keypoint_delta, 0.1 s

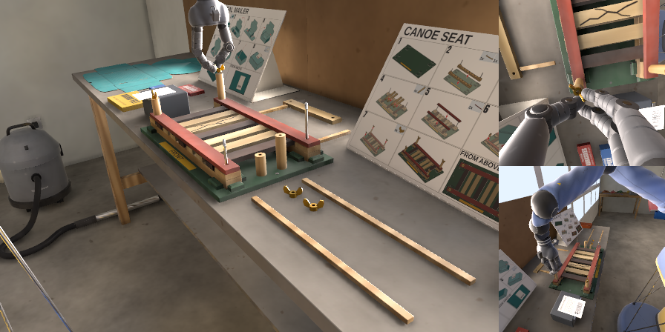R -123 271 1254, 0 100 -1, -96 0 -29, 0, tips 0 -6 175, 15 8 177, -15 5 176. Base. Camera 1244, -3 43 90, 100 8 0

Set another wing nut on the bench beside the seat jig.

R496499493496501508504501493t500513493i500487494m500491496 B500500500
